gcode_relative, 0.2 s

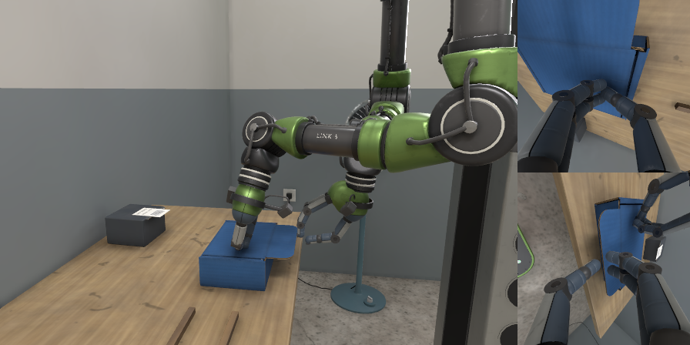R 264 20 94, 72 -1 -69, 69 0 72, 8, tips 0 -13 146, 12 11 147, -12 12 147. L 402 68 85, 24 -35 -91, 9 94 -34, 0, tips 0 4 144, 12 -5 146, -12 -4 146. Base. Camera 248 768 396, 16 -96 -22, -99 -16 0

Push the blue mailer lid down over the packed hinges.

T1 G91 G1 X13.6 Y-0.9 Z-11.3 A0.0 B0.0 C0.0 S7.9
T2 G91 G1 X0.0 Y0.0 Z0.0 A0.0 B0.0 C0.0 S0.3
